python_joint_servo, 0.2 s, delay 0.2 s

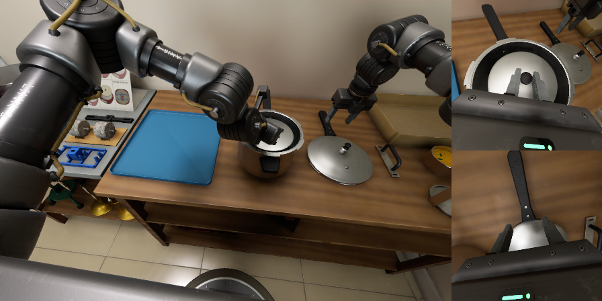R joints 98 23 -100 45 -83 7 -68, 699 -329 85, 14 0 -99, 2 -100 0, 60. L joints 108 5 -109 113 -49 -40 -22, 556 -71 138, 66 -44 -61, -56 -83 0, 24. Torso joints 608. Base. Head 8 49. Camera 126 10 521, 65 9 -76, 13 -99 0
right.servo_j([1.715, 0.397, -1.753, 0.787, -1.441, 0.131, -1.193])
right.gripper.move(0.060)
left.servo_j([1.892, 0.085, -1.911, 1.977, -0.863, -0.694, -0.380])
left.gripper.move(0.024)
torso.move(0.608)
base.move(0.000, 0.000, 0.000)
head.move(0.132, 0.862)

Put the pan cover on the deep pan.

right.servo_j([1.715, 0.395, -1.754, 0.782, -1.441, 0.133, -1.196])
left.servo_j([1.891, 0.080, -1.914, 1.973, -0.868, -0.692, -0.379])
left.gripper.move(0.039)
